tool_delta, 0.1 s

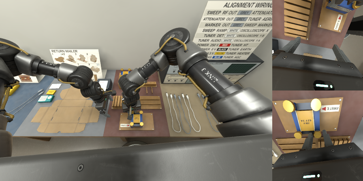R -28 599 249, 0 100 0, -98 0 -18, 34. L -177 565 268, 21 98 0, 0 0 -100, 110. Base. Head -4 54. Camera 688, 0 81 59, 100 0 0

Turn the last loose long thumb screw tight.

R500500500500500442500 L500499500 B500500500
